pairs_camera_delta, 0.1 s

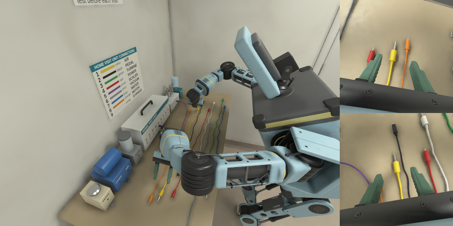R 219 -60 1235, 30 28 91, 93 14 -35, 56. L -37 308 729, -18 98 -7, -92 -15 36, 56. Base. Camera 729, -9 -83 -56

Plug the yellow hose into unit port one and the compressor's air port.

R: position x=+1 y=+6 z=+8 rotation rx=-0.1 ry=+0.0 rz=-0.1 grip=-36 | L: position x=-1 y=+14 z=-3 rotation rx=+0.0 ry=+0.1 rz=+0.0 grip=-32 | base forward=+0 left=+0 turn_left=+0.0
